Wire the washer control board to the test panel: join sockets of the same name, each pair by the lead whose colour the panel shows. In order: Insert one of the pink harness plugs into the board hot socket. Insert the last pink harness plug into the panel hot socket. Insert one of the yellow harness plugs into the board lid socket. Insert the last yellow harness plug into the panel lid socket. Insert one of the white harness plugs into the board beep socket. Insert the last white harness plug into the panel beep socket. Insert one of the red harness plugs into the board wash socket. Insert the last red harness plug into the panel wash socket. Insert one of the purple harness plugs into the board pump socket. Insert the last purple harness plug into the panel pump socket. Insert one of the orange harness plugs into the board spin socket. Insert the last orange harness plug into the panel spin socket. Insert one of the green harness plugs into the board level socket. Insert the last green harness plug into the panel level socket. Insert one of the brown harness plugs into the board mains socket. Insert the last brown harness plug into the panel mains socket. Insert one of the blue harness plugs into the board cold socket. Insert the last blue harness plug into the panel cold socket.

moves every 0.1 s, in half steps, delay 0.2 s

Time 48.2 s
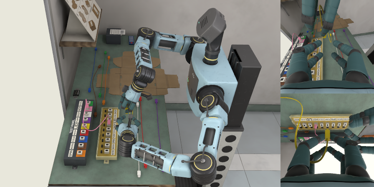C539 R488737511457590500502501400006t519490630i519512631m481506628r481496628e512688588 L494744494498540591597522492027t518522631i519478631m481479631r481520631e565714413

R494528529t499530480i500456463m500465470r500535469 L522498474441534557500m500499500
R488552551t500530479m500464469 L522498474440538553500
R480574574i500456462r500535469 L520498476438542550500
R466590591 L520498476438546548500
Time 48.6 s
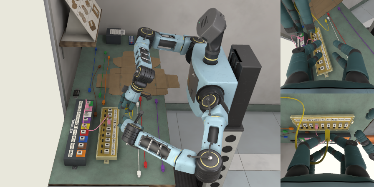C539 R487740515457590500502501400005t518491630i519511631m481505628r481496628e511689592 L498745489495566575582545465028t518522631i519478631m481478631r481522631e567710411

R451596601e500540588 L520498478438550544500
R432592596500498498500e505534582 L522498476437552540500
R419584585 L522500476437554536500
R417574563 L522500476436556530500
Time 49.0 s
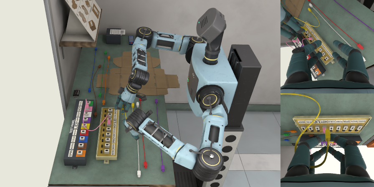C539 R480754529458591499502500400005t519491629i519512631m481505628r481496628e511696605 L501745485492586550557545431028t518522631i519478631m481478631r481522631e565708412

R422564545 L522500476438558523500e457500514
R438548525 L522500478437558520500e453498516
R457534512 L520502480441554515500
R478520504 L519502484451544512500
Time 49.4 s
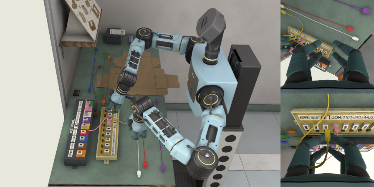C539 R467765537459591499503500400004t519491629i519512631m481505628r481496628e512700610 L504745480489597521525523406028t518522631i519478631m481478631r481522631e560708413

L515502489465532509500
R498504502 L509500493478520506500
hold
hold
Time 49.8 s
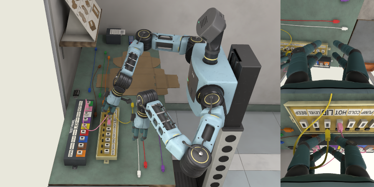C539 R464768538458591499503500400004t519491629i519512631m481505628r481496628e511702609 L506745477486599502506503400028t518522631i519478631m481478631r481522631e556709415

hold
hold
hold
hold
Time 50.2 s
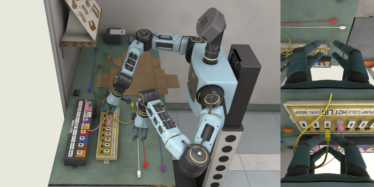C539 R464768538458591499503500400004t519491629i519512631m481505628r481496628e511702609 L506745477485599500503500400028t518522631i519478631m481478631r481522631e555709415

R502500500
hold
hold
hold
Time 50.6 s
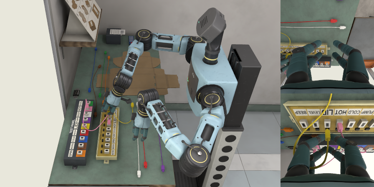C539 R464768538458591499503500400004t519491629i519512631m481505628r481496628e511702609 L506745477485599500503500400028t518522631i519478631m481478631r481522631e555709415

R502514504496498500500
R501526506492496499500
R501532506
R500528504494498499500
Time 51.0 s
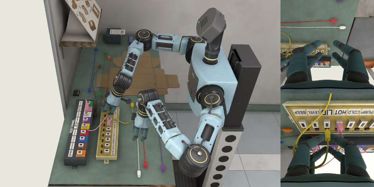C539 R464769538458591497504499400004t519491629i519512631m481505628r481496628e511703610 L506745477485599500503500400028t518522631i519478631m481478631r481522631e555709415

R502522502
R502520502
R502518502
R502518502
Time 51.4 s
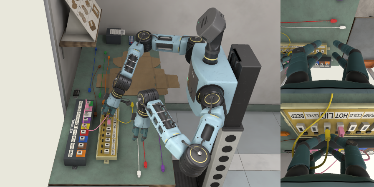C539 R464773538459591495504496400004t519491629i519512631m481505628r481496628e512705611 L506745477485599500503500400028t518522631i519478631m481478631r481522631e555709415

R502518504
R502520504
R500520504
hold
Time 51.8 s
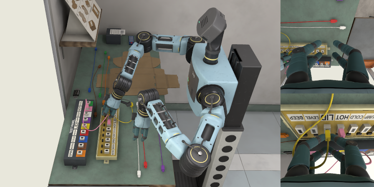C539 R464775538459591494505496400004t519491629i519512631m481505628r481496628e512706611 L506745477485599500503500400028t518522631i519478631m481478631r481522631e555709415

hold
hold
hold
R500520504
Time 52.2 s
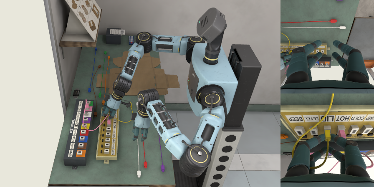C539 R464775538459591494505496400004t519491629i519512631m481505628r481496628e512707611 L506745477485599500503500400028t518522631i519478631m481478631r481522631e555709415

R500528504
R500530504
R500526504
R500516504
R500504502
R500502502
